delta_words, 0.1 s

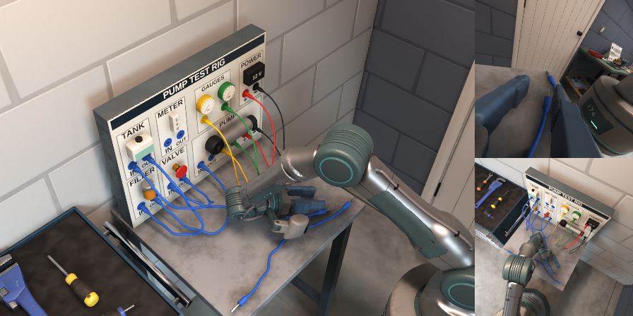R 231 1130 928, 92 31 24, 28 -12 -95, 43. Base. Camera 2057, 0 71 70, 100 0 0

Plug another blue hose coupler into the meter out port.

R right 4 down 3 near 1 cw 1 close 22 B500500500
